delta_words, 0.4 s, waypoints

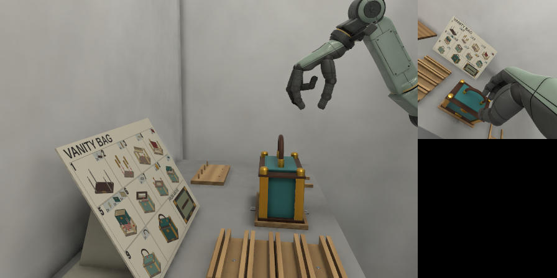R 272 62 858, 0 100 1, -98 0 19, 32, tips 19 30 148, 31 82 150, 8 82 150, -14 49 80. Base. Camera 373, 0 18 98, 100 1 0

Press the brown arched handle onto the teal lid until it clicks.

done
